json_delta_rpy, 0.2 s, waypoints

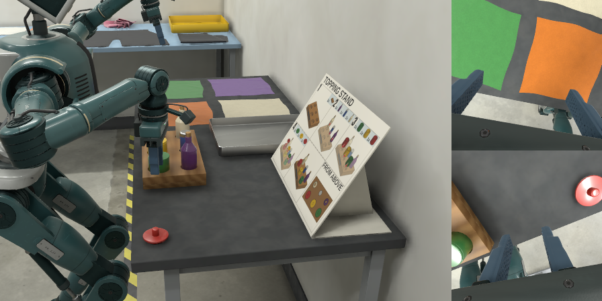R 319 -358 924, 0 1 -100, -21 -98 -1, 40. L 374 461 1056, 25 0 -97, 0 -100 0, 110. Base. Camera 304 -1444 1448, 15 90 -41, 99 -16 1

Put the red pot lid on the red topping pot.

{"right": {"position": {"x": -3.1, "y": -51.4, "z": -5.0}, "rotation": {"roll": -0.7, "pitch": 0.0, "yaw": -4.0}}, "left": {"position": {"x": 0.1, "y": 0.2, "z": -0.2}}, "base": {"forward": -0.1, "left": 0.0, "turn_left": 0.0}}
